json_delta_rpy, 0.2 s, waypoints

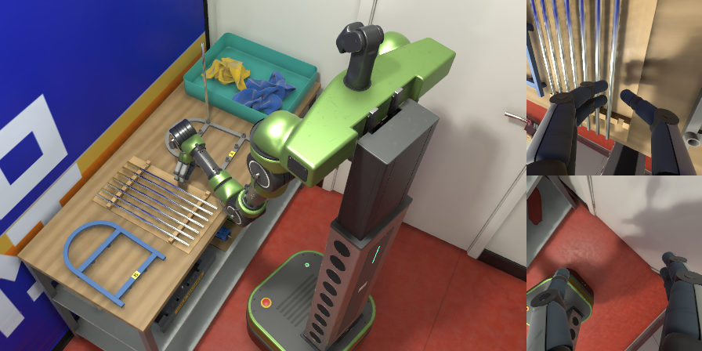R 205 -594 785, 8 -24 -97, -46 -87 18, 126, tips 0 -75 146, 12 74 147, -12 74 147. L 540 208 872, -9 39 -92, 23 -89 -40, 17, tips 0 17 145, 12 -17 147, -12 -17 146. Base. Camera -480 871 2496, 41 -44 -80, -70 -71 3

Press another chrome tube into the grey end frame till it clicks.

{"right": {"position": {"x": 0.0, "y": -0.3, "z": -0.2}}, "left": {"position": {"x": -2.7, "y": 2.3, "z": -0.4}, "rotation": {"roll": 0.8, "pitch": 0.9, "yaw": 1.0}, "thumb": {"thumb_x": 0.0, "thumb_y": -0.2, "thumb_z": -0.6}, "index": {"index_x": 0.0, "index_y": -0.1, "index_z": 0.0}, "middle": {"middle_x": 0.0, "middle_y": -0.1, "middle_z": 0.0}}, "base": {"forward": 0.0, "left": -0.2, "turn_left": 0.0}}
